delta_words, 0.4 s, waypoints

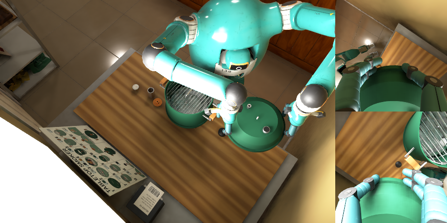R 157 947 392, -2 100 2, -11 -2 99, 50, tips 0 -34 145, 12 33 146, -12 34 147. L 393 944 377, 2 100 2, -21 3 -98, 49, tips 0 32 145, 12 -27 146, -12 -40 147. Base. Camera 2087, -6 90 42, 100 6 0

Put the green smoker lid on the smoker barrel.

R right 13 up 4 away 51 cw 15 tipright 1 close 15t500502499i500501500m500486497 L left 18 up 2 near 2 cw 15 tipleft 1 close 13t500499499i500499500m500508499 B500500500
